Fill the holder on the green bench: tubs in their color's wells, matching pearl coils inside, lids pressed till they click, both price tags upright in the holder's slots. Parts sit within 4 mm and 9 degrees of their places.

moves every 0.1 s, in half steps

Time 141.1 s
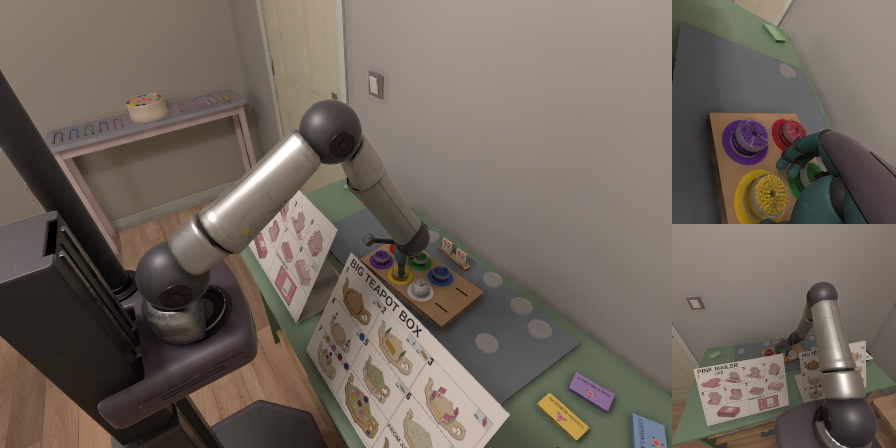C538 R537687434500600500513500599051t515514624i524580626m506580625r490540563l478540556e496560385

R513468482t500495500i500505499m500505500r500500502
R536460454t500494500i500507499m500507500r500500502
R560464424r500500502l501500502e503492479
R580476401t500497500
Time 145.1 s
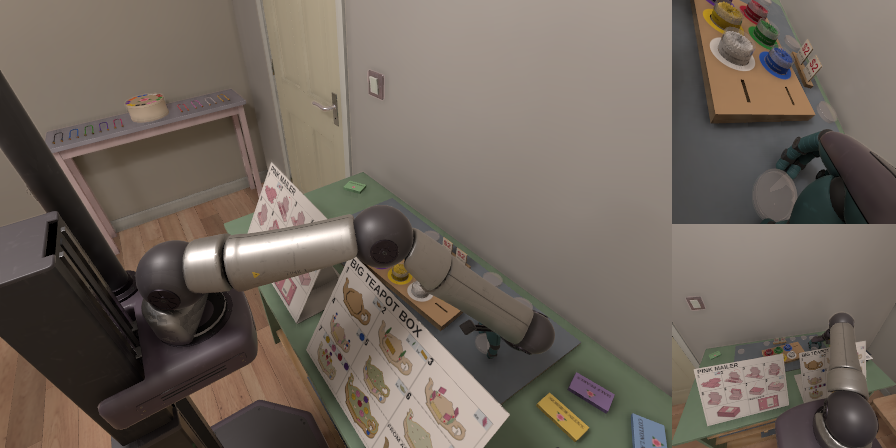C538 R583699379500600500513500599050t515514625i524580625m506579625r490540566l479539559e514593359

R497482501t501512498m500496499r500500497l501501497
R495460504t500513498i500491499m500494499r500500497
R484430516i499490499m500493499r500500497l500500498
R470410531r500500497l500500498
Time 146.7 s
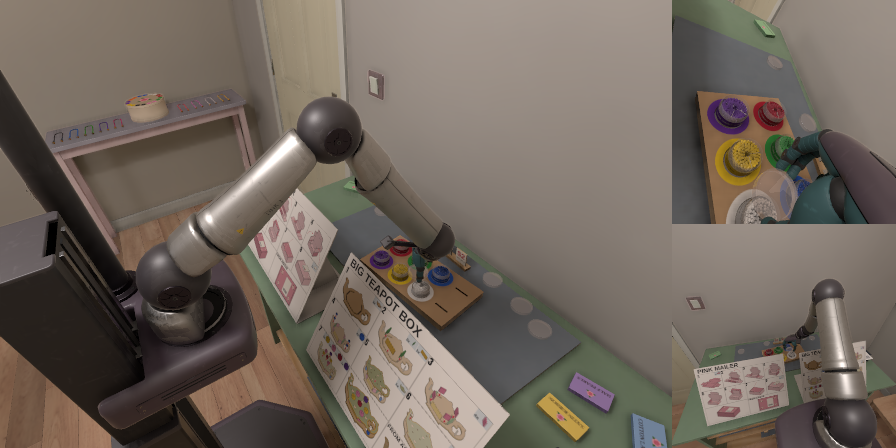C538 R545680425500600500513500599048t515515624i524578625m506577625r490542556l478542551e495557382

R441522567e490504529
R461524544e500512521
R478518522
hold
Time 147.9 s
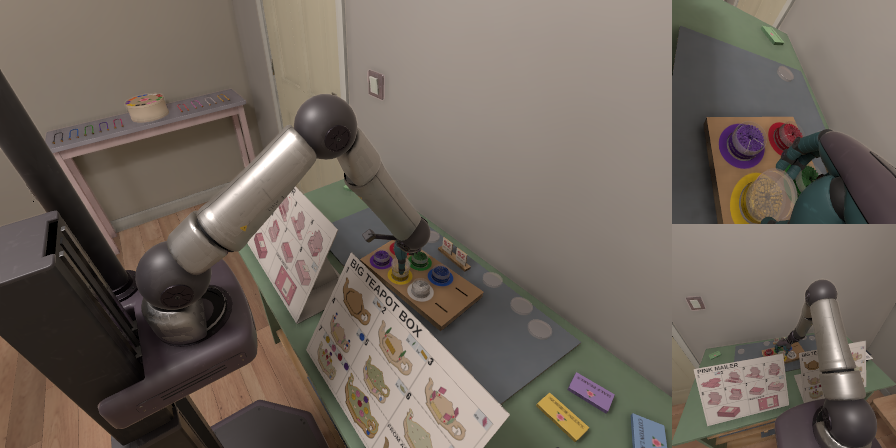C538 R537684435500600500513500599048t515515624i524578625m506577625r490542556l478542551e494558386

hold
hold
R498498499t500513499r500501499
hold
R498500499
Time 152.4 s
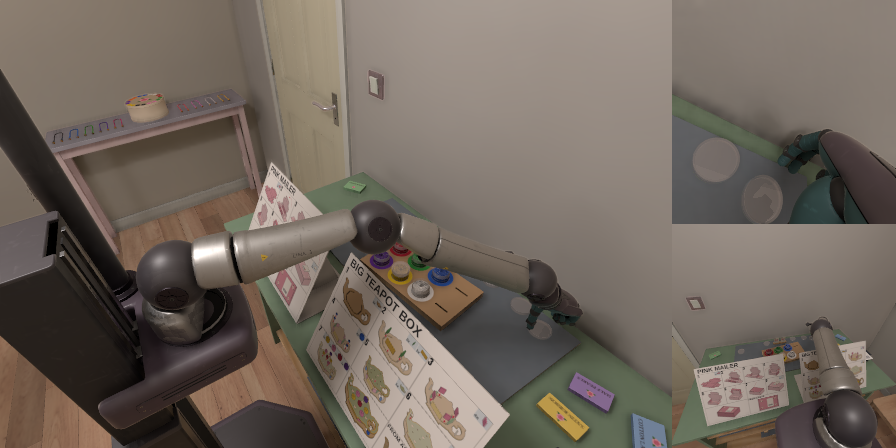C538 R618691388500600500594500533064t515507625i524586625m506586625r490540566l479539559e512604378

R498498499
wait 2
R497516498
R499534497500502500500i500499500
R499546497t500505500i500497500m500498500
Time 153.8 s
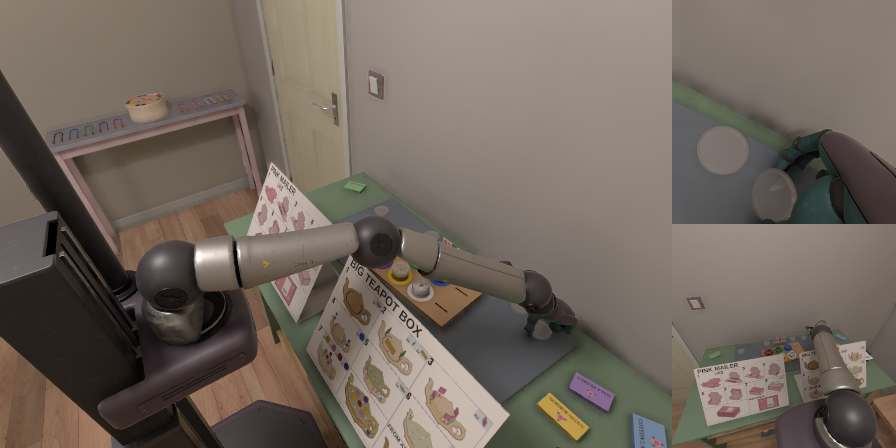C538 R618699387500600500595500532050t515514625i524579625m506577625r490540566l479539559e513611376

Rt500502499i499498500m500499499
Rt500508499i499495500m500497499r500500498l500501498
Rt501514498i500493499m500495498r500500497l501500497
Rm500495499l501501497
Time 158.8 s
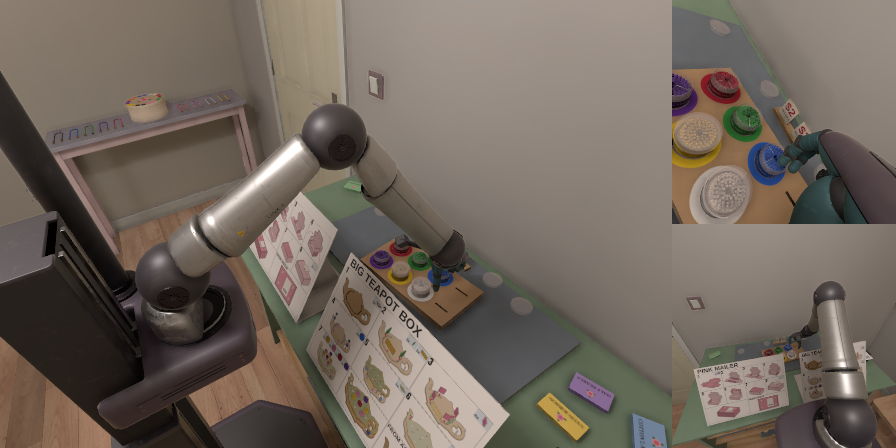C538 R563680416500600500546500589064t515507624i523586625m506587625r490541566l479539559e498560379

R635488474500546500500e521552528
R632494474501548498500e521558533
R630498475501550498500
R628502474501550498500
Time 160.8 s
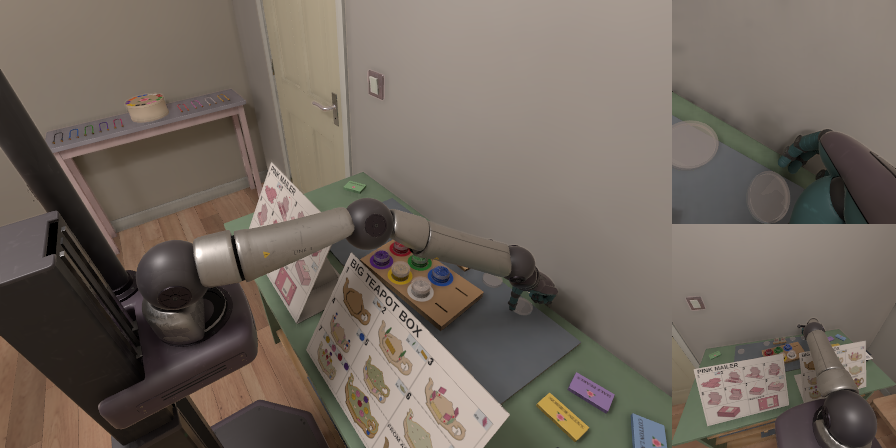C538 R614696406500600500591500542060t515510624i523584625m506586625r490540566l479539559e510608385

R498528499t500505500i500497500
Rt500499500i501500500
R498504499
Rt500504500i500495500m500494500
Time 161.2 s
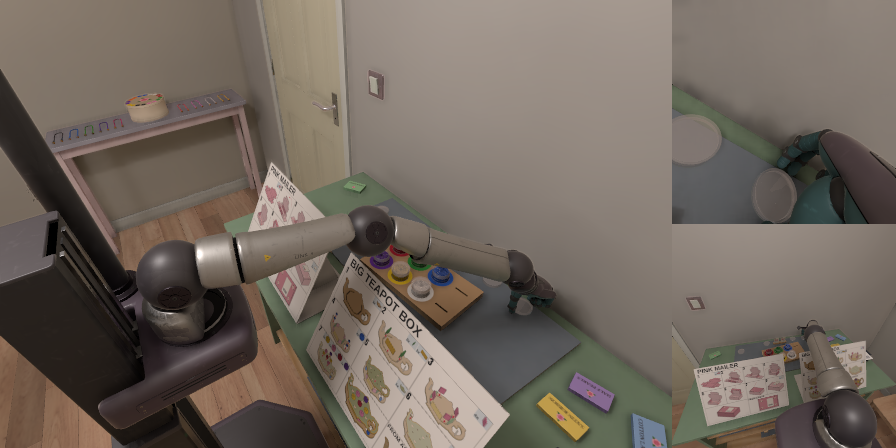C538 R615699406500600500591500542057t515511624i524583625m506584625r490540566l479539559e510611384

Rm500489500
Rt500505500i500495500m500495500
Rt500499500i500499500m500500499
Rt500504500i500498500m500498499
Rt501509500i499496500m500495499r500500497l500500498
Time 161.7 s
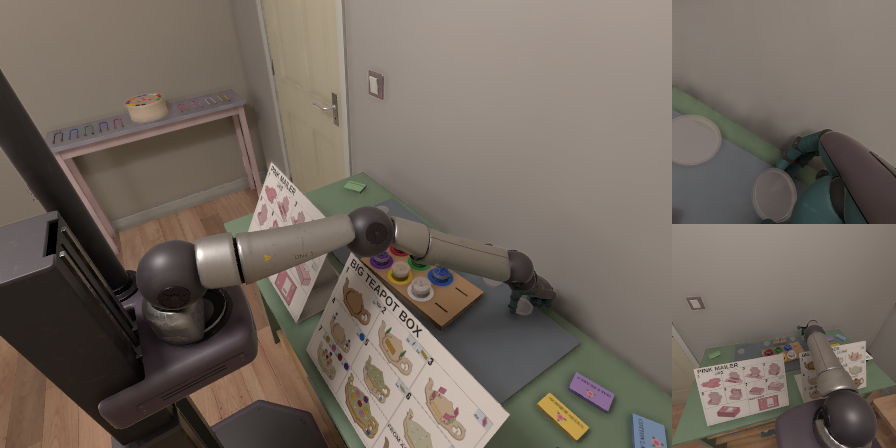C538 R615699406500600500591500542052t515514624i524579625m506581625r490540566l479539559e510612384

R497498498t501513499i499493500m500492499
R496480500498496499500r500500497l501500497
R490456501498492499500t501512498i500492499m499491498r500500497
R474422508500482500500t501512498i499490498r500500497l501501498e489414519
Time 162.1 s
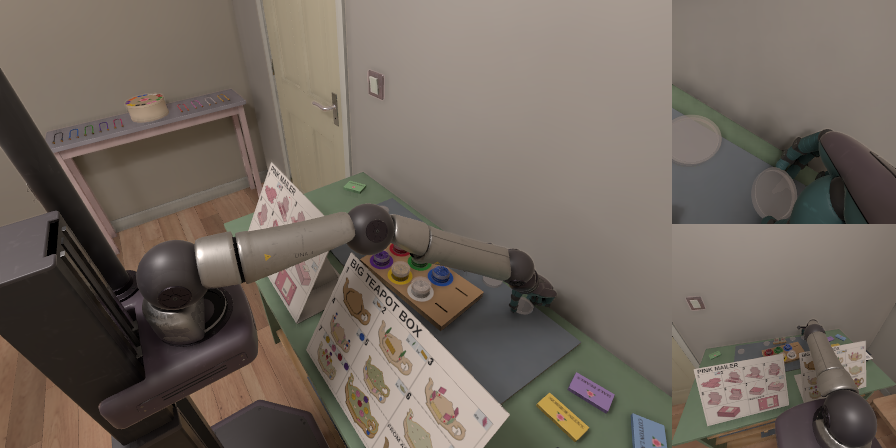C538 R614697406500600500590500544048t515516624i524579626m506578625r490540562l479539556e510609385

R453400522500472500500m500494499r500500497l500500498
R424404537500462500500
R398424550500456500500t501514498i500492499r500501497l500500498
R381452559500452500500
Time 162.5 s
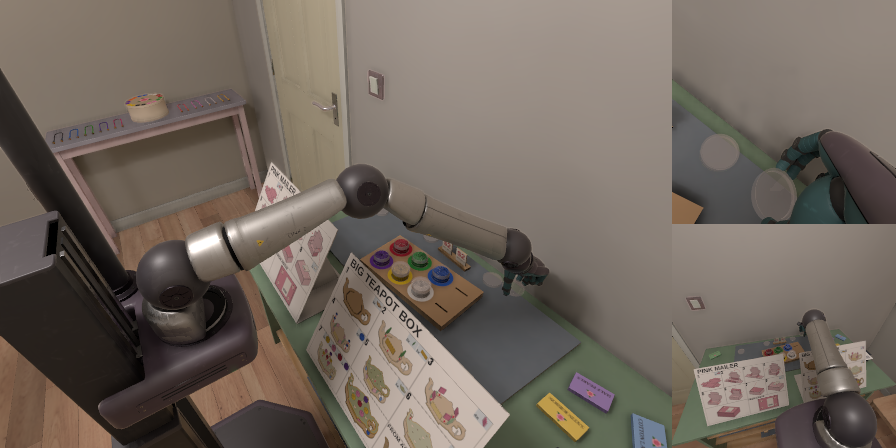C538 R605683411501600500581499559048t515515624i524578625m506577625r490540559l479540554e507588388

R375472562499450502500
R371488564501448503500r500501498l500501498e469426505
R368498565501448503500
R369508563501452503500
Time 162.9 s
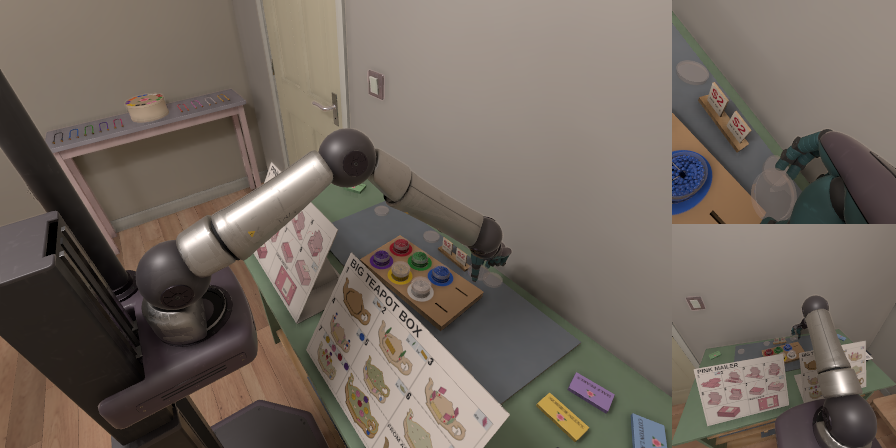C538 R584679422501600500561500579047t515515624i524578625m506577625r490541557l478541552e501573389

R379514558500460500500r499501499l500501499
R405522545500470500500
R435526529500480500500
R466522515
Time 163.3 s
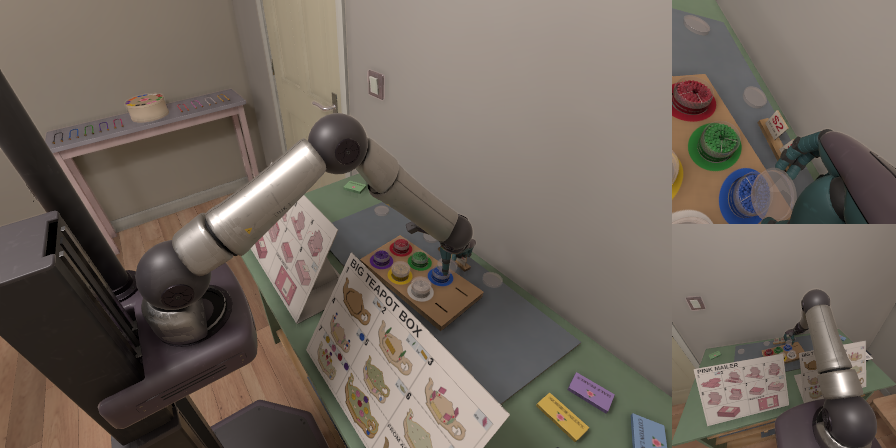C538 R568682430501600500544500590047t515515624i524578625m506577625r490542556l478542551e498568389

hold
R493504500
R497500498
hold
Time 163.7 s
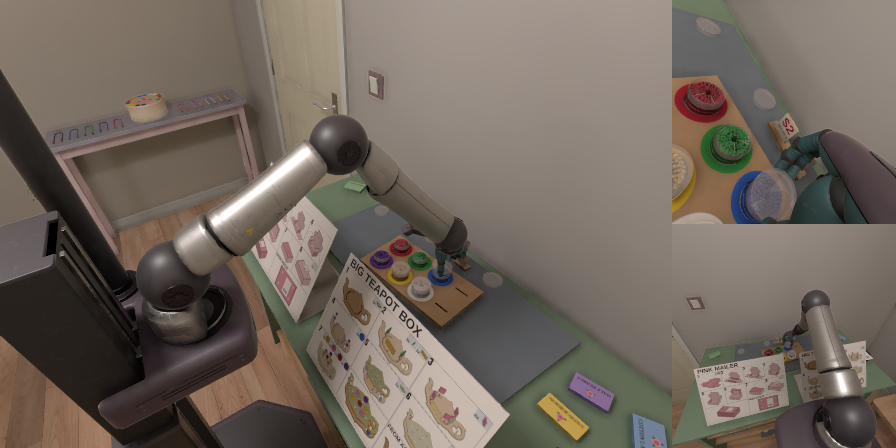C538 R566684431501600500543500590047t515515624i524578625m506577625r490542556l478542551e499568389

hold
R501502498
R500506500500498500500
R500510500
R498514499
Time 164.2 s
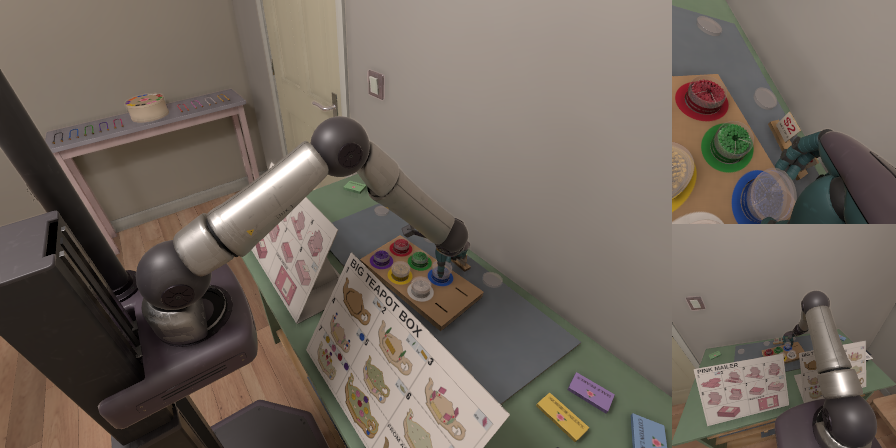C538 R566686431500600500542500591047t515515624i524578625m506577625r490542556l478542551e499569389

R499516497
R499516497t501511499i499494500m500497500r500501500
Rt500504500i500498500m500499500
Rt500499500i500501500m500501500r500499500
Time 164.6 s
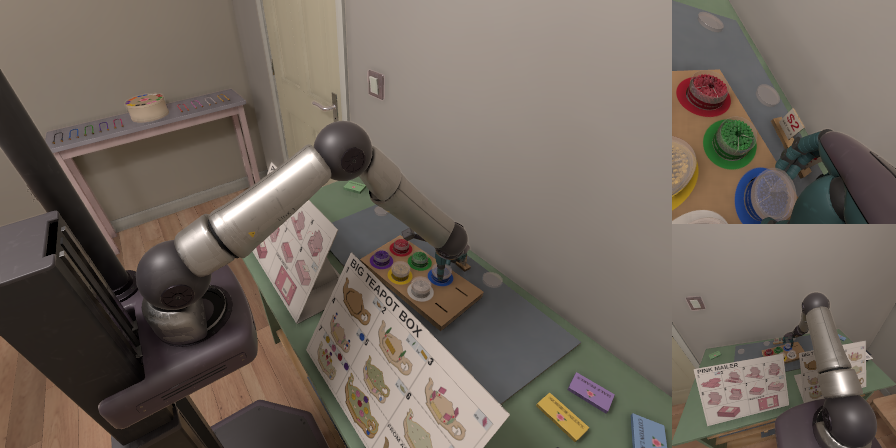C538 R566688431500600500542500591049t515514624i524579625m507578626r490543556l478542551e500571389

R498500499t500497500i500503500m500503500r500499500
Rt500495500i500505500m500505500
Rt500494500i500506500m500506500r500499504l500499504
Rt500496500i499504500l500499503
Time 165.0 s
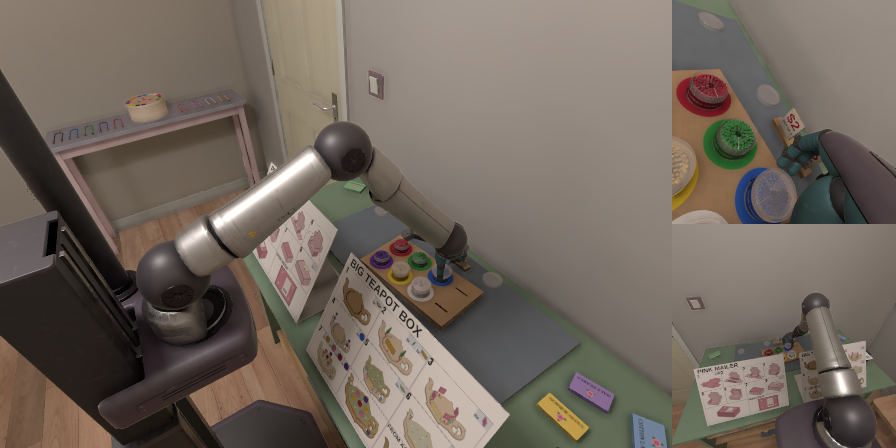C538 R566688431500600500542500591060t515509624i524585625m507584626r490541558l478541553e500571389

Rr500499507l501498505
R498496499l500500503
R498482499500502500500r500500504l500501503e491490508
R503464499500504500500t500499500i500501500m500502500r500500502l500500502e485480510
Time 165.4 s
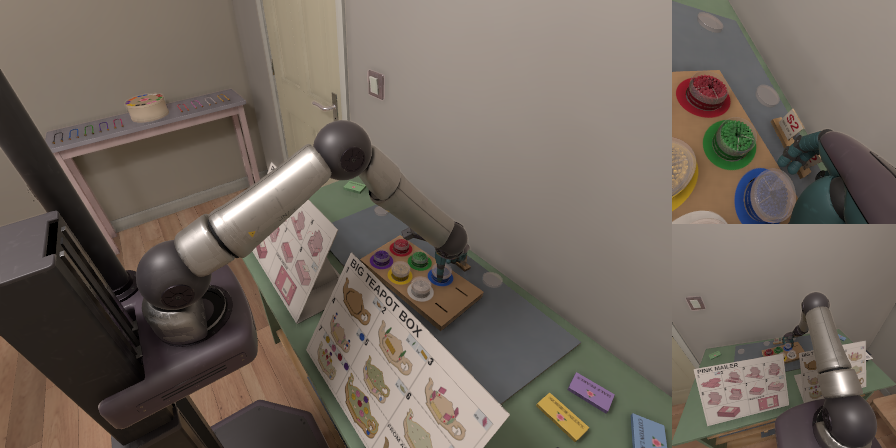C538 R566687431500600500542500591062t515508624i523585625m507585625r490540564l478541557e500571389

R520454498500516500500r500500502e482480515
R540454498500530500500e484488521
R557464498502540501500r500500501l501500501e488502525
R561476498500544500500
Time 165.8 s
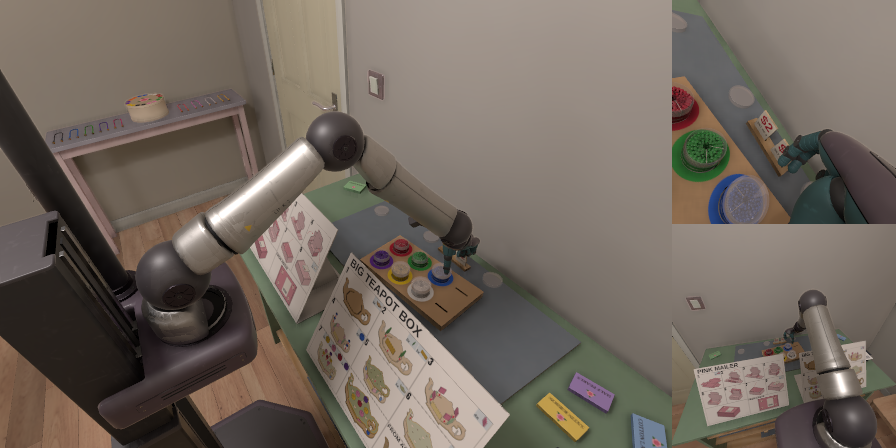C538 R572680431500600500556500583064t515507624i524586625m507587625r490540566l478540558e497568392

R559488497500544500500
R558494496500544500500l500499501
R557496498500546500500
R555498497500546500500
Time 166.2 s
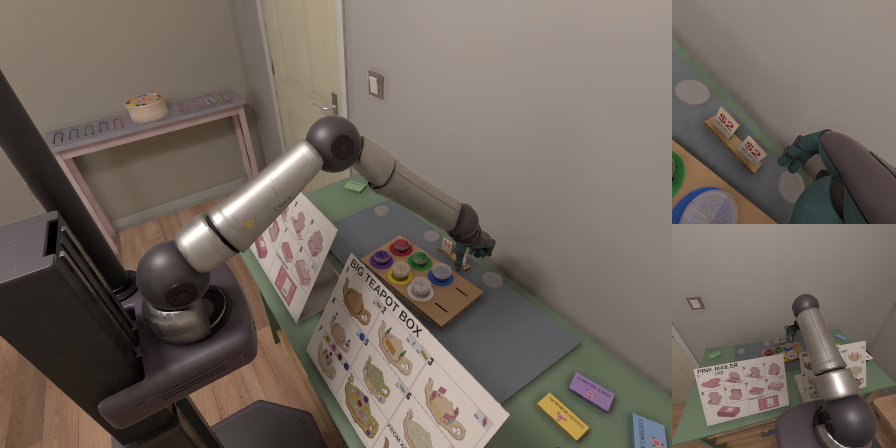C538 R582679431499600500575501566064t514507624i524586625m507587625r490540566l478539559e496572397

R554498499501546498500
R552500498501546498500
R552504498501546498500
R552508498500544500500
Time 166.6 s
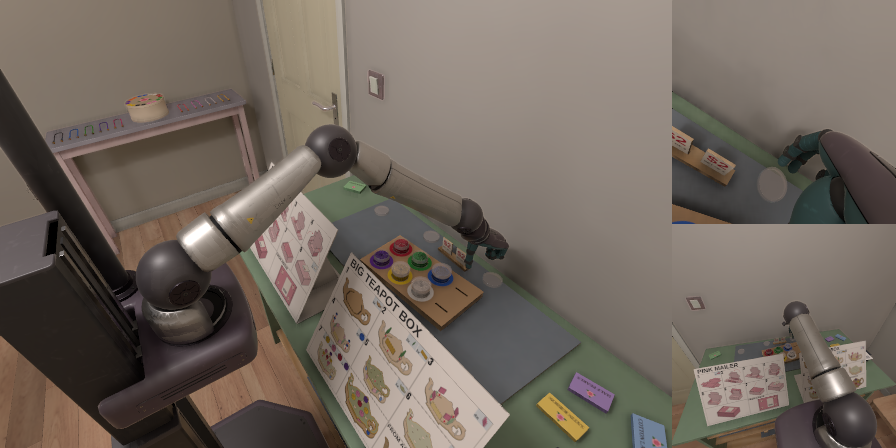C538 R591680430499600500590500544064t514507624i524586625m507587625r490540566l478539559e494579405

R552514498500544500500
R552520498498546499500
R548534497498546499500
R541544501501544498500
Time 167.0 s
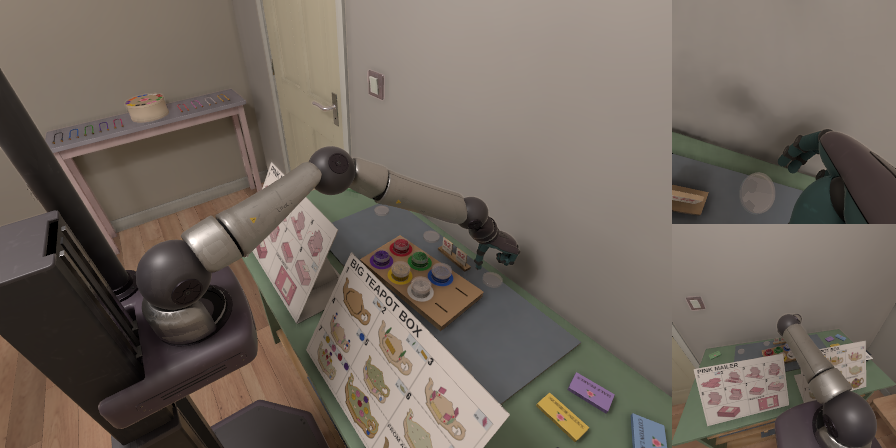C538 R600684430499600500598501520064t514507624i524586625m507587625r490540566l478539559e493593412

R528550500501538498500
R514546499501530498500
R505532499
hold
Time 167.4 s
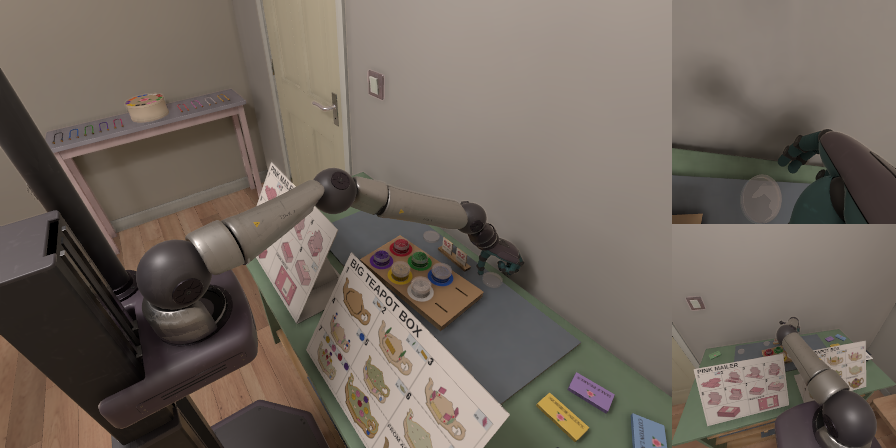C538 R603691430500600500600500505064t514507624i524586625m507587625r490540566l478539559e493607413

hold
hold
hold
R498516499500502500500
R498532499
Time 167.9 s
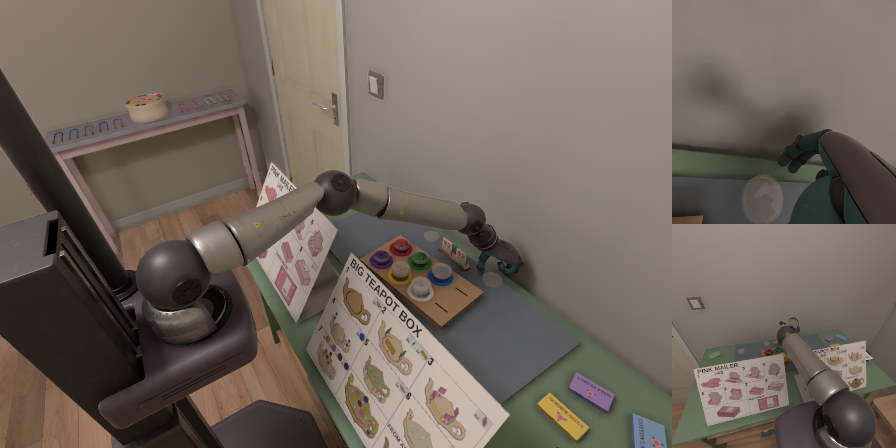C538 R603692430500600500600500504064t514507624i524586625m507587625r490540566l478539559e493608413

R498544499t501505500i500498500m500498500
R498540499501502498500t501503500i500497500m500497500
R499528497t501505500
Rt500499500i501500500m500499500
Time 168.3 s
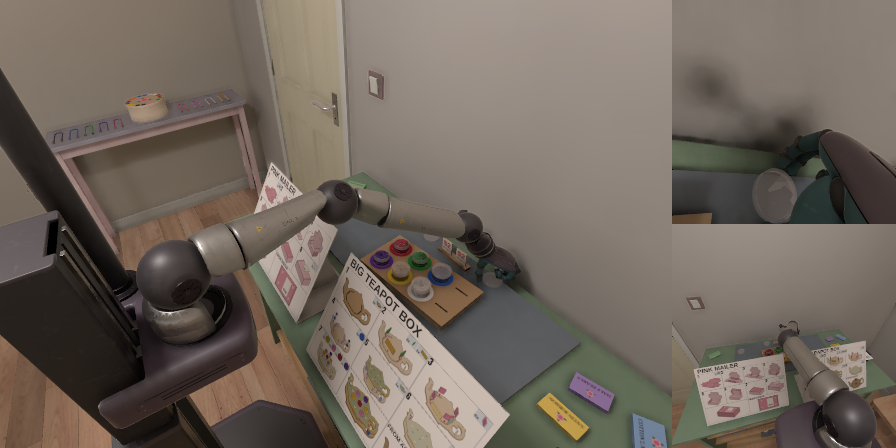C538 R603699431500600500600500503057t515511624i524584625m507584625r490540566l478539559e494613412

Rt500499500i500499500m500499500
Rt500505500i500494500m500494500
Rt500502500i500499500m500499500
Rt500507500i500497500m500497500r500500499l501500499
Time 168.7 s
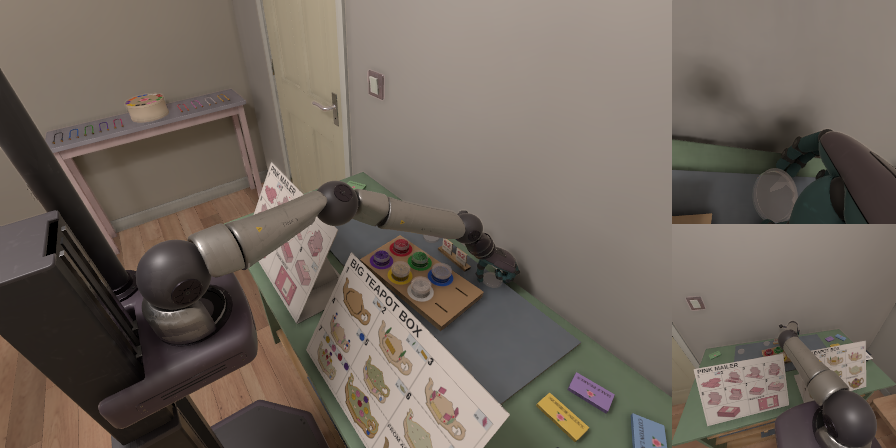C538 R603699430500600500600500503053t515513625i524581626m507581626r490540566l478539559e494614412

Rt500508499i500498500m500497499r500500497l501500498
R498496496500498500500t500510499i499496500m500495499l501500497
R497480498500494500500t500510499i499494500m500494499r500500497
R494460499500488500500t500510499i499493499m499493499r500500497l500500498e498468508
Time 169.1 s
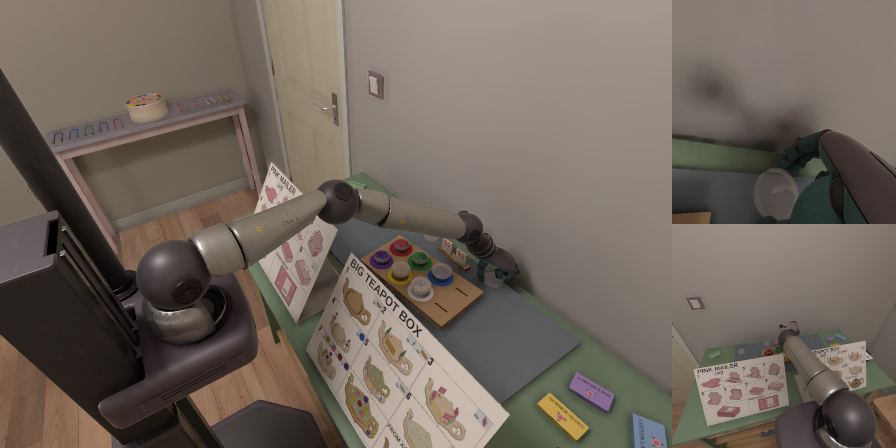C538 R603698430500600500600500505049t515516624i523580626m507580625r490540562l479539556e494613412

R487436502500476500500t501512499i500492499m499492499r500500497l500500498
R476422505500466500500t501513498r500500497l501501498
R462424510500458500500t501514498r500501497l501501498
R450434515500454500500l500501498
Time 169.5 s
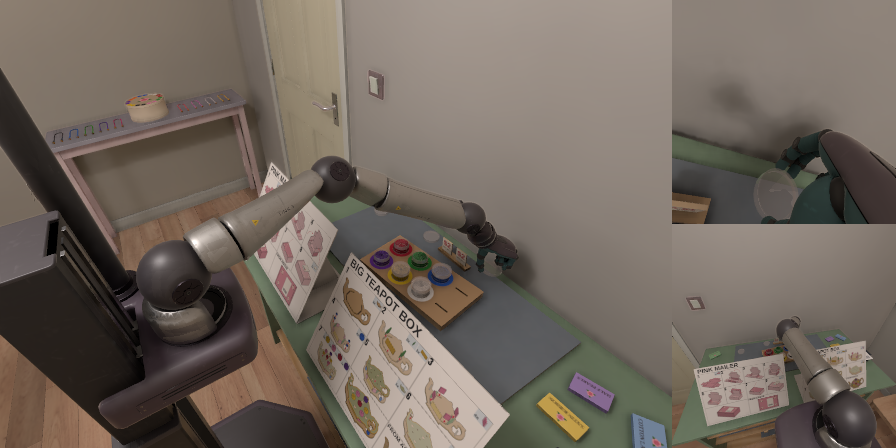C538 R599686432500600500597500523048t515516624i524579625m506579625r490540559l479540554e493599413

R442452517500452500500
R439462518500452500500r500501498l500501498
R436474519500452500500
R434480518499452502500e502432464
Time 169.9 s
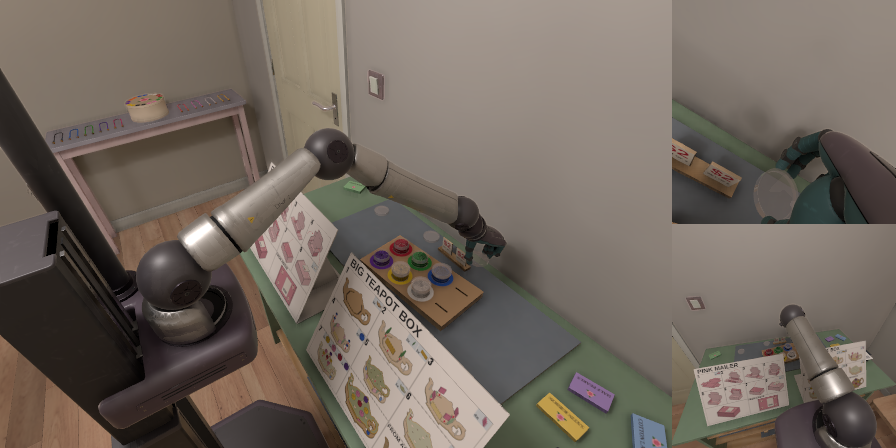C538 R589681435501600500588500548048t515516624i524579625m506579625r490541557l479541552e493582408

R434486520499452502500r499501499l500501499
R434490518500452500500
R434494520502452501500
R434496518502452501500
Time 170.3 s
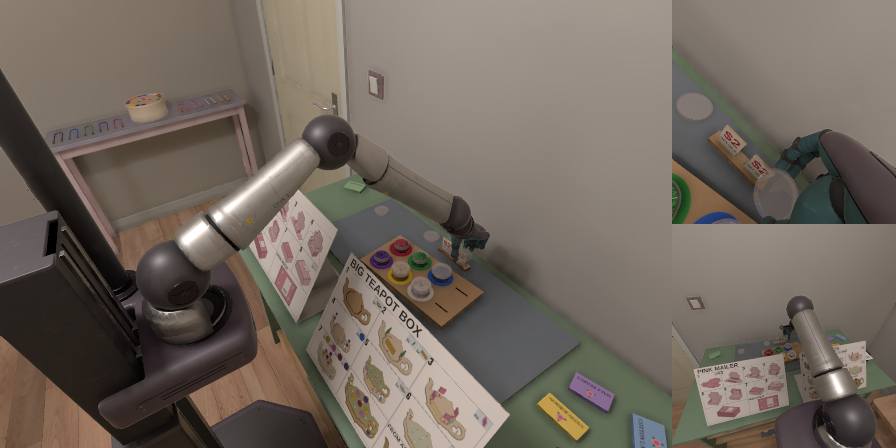C538 R579679439500600500572500569048t515516624i524579625m506579625r490542556l478542551e494573402

R433496521502452501500
R433498521500452500500
R430502522500452500500
R427504523500452500500e499488490
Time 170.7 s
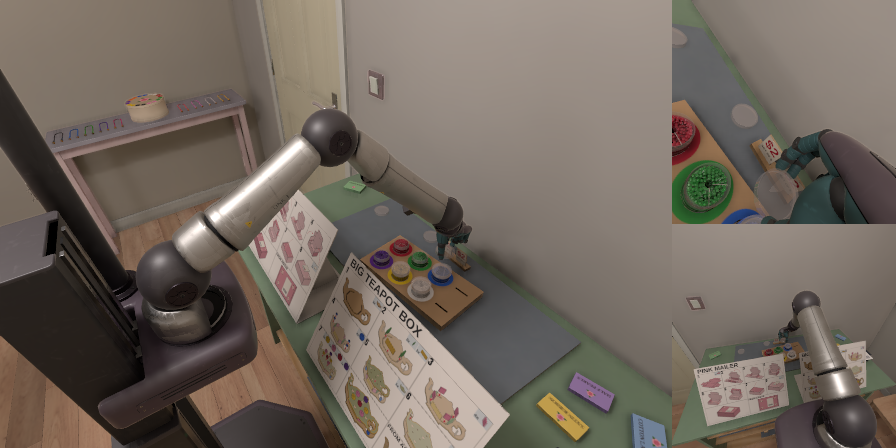C538 R568679442500600500551500586048t515516624i524579625m506579625r490542556l478542551e495568397

R423510523500454500500e499490495
R421514522500456500500e498494499
R434520520502464501500
R451524513502472501500
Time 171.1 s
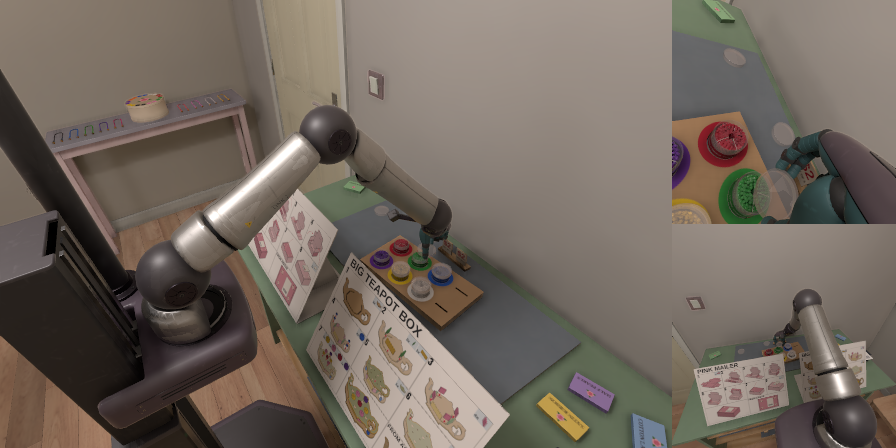C538 R556682447501600500529500596048t515516624i524579625m506579625r490542556l478542551e494567396

R471520506
R486510501500492500500
R494502499
hold
hold
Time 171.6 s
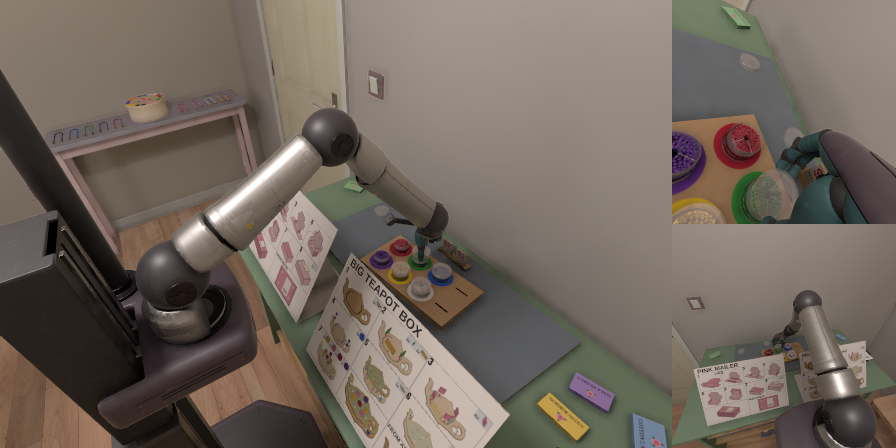C538 R553684447501600500524500597048t515516624i524579625m506579625r490542556l478542551e495568396

R497502498
R496508500
R494512499
R497516498
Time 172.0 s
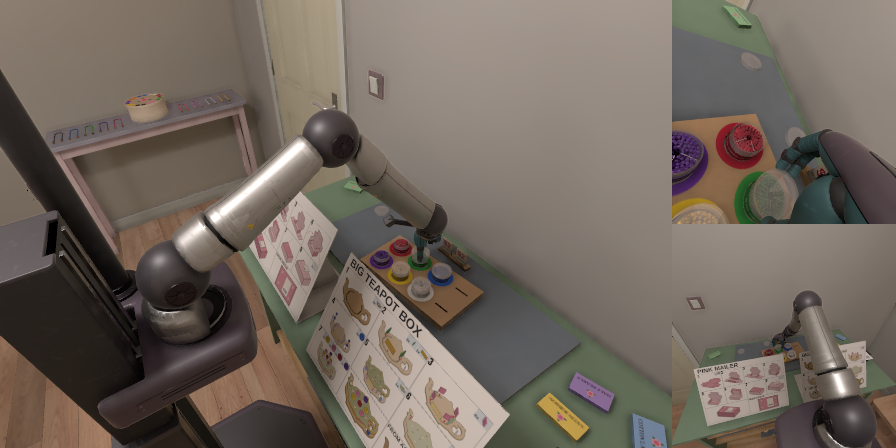C538 R553686447500600500524500597048t515516624i524579625m506579625r490542556l478542551e495568396

R499516497
R499516497t501510499i499495500m501495499
Rt500503500i500498500m500498500
Rt500499500i500501500m500501500
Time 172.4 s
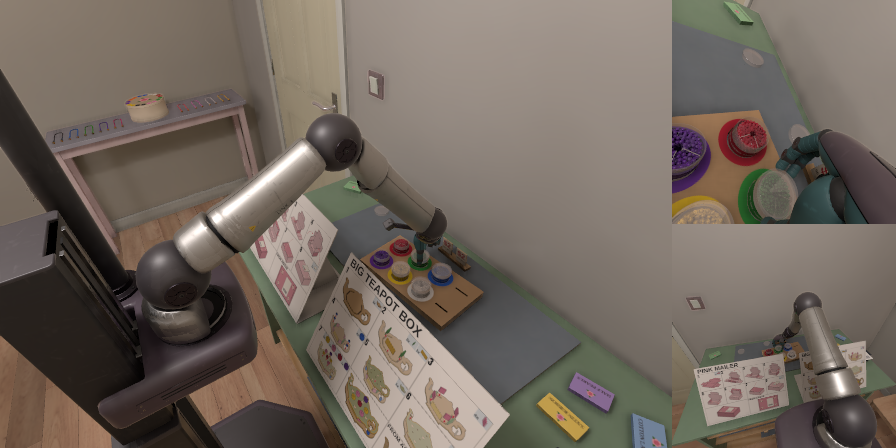C538 R553688447500600500524500597049t515515625i524579626m506579626r490542556l478542551e496570396

R498500499t500497500i500503500m499503500
Rt500495500i500505500m500505500
Rt500494500i500506500m500506500r500500503l500498504
Rt500496500i500503500m500503500r500499504l500499503
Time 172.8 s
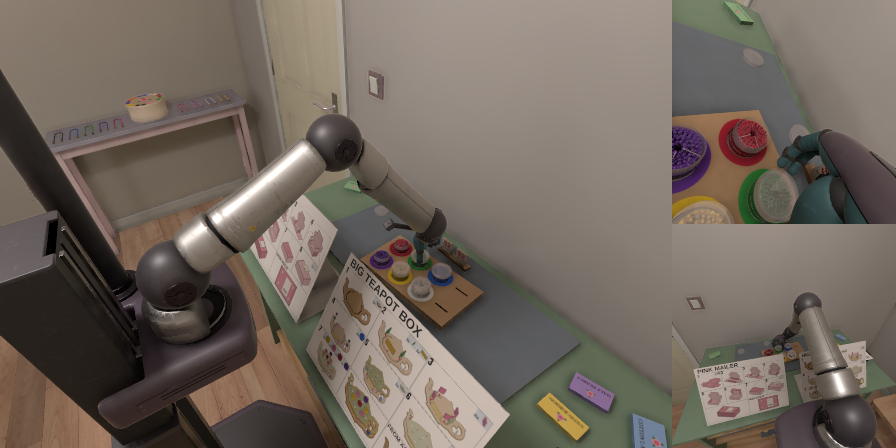C538 R553688447500600500524500597061t515509625i524585626m506585626r490542558l478541553e497570396

Rr500498507l501498506
R499496497l500500503
R499482497r500499505l500500503
R502464504t500499500i500502500m501501500r500500502l500500502
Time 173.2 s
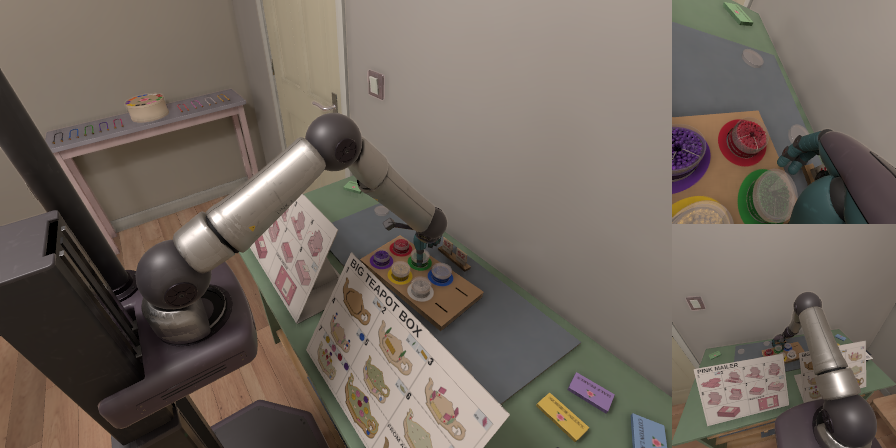C538 R553687447500600500524500597062t515508625i524585626m506585626r490540565l478540557e496570396

R514452529500506500500r500500502
R528450560500514500500t500499500i500501500
R542462591499520502500m500501500l501500501
R550478609499524502500e473560579
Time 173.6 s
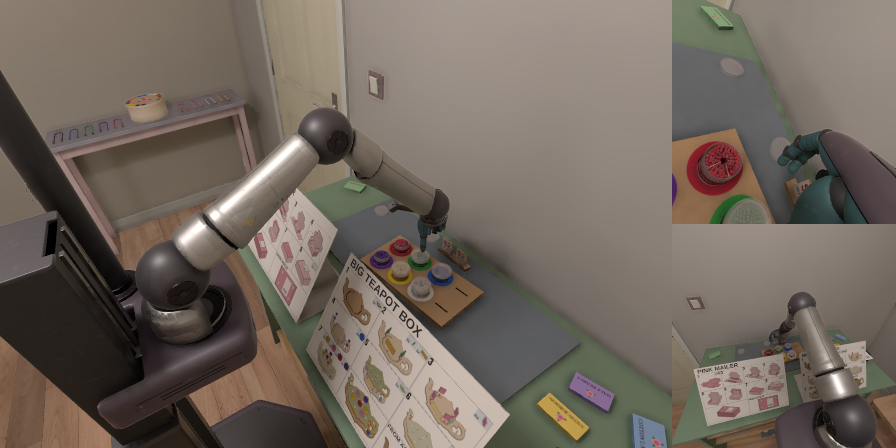C538 R558680457500600500531500595064t515508625i524586626m507586626r490540566l479540559e493569401

R555496617500528500500l501499501e477586584
R554512616500528500500
R545536602501528498500
R536554583501524498500
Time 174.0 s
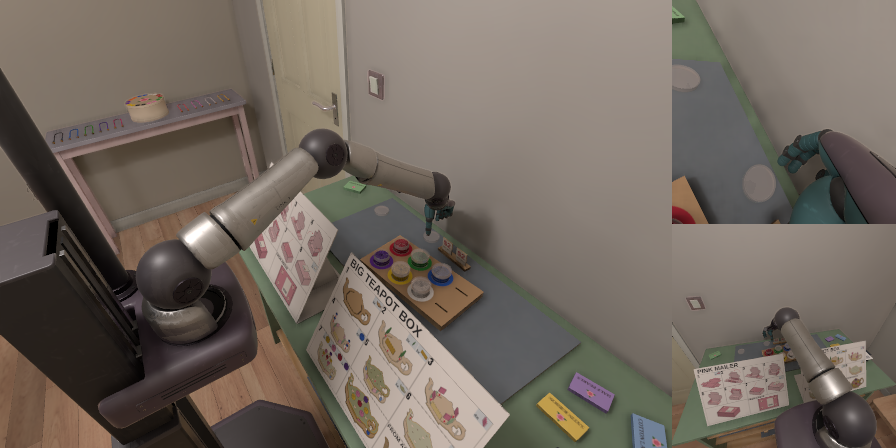C538 R567683475499600499545501589064t515507625i524586626m507587626r490540566l479539560e490584413

R523560552501518498500
R512552528
R505534507
hold
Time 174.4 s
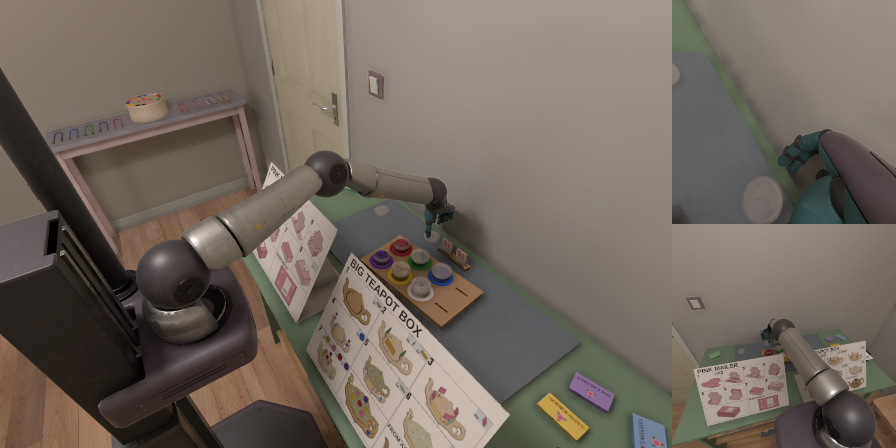C538 R569691481499600499550501586064t515507625i524586626m507587626r490540566l479539560e490598416

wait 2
R499498497
hold
R499508497502502501500
R500524496
